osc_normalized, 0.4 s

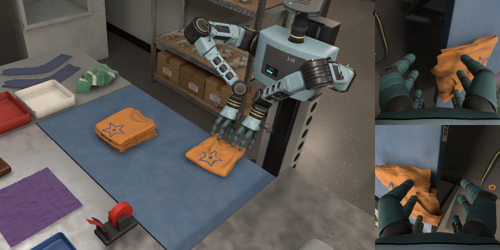R 394 -67 18, 49 8 -87, -86 -10 -49, 86, tips 19 -51 131, 19 51 131, -19 51 131, -19 -51 131. L 381 38 19, 49 3 -87, 86 10 49, 84, tips 19 51 131, 19 -49 132, -19 -48 131, -19 49 132. Base. Camera 1422 650 994, -59 -53 -60, -70 71 7

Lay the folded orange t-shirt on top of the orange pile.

[-0.002, 0.000, -0.007, 0.000, 0.000, 0.000, -0.56, 0.000, 0.000, 0.000, 0.000, 0.000, 0.000, 0.000, 0.000, 0.000, 0.000, 0.000, 0.000, 0.000, -0.001, -0.009, 0.000, 0.000, 0.000, -0.56, 0.000, 0.000, 0.000, 0.000, 0.000, 0.000, 0.000, 0.000, 0.000, 0.000, 0.000, 0.000, 0.000, 0.000, 0.000]
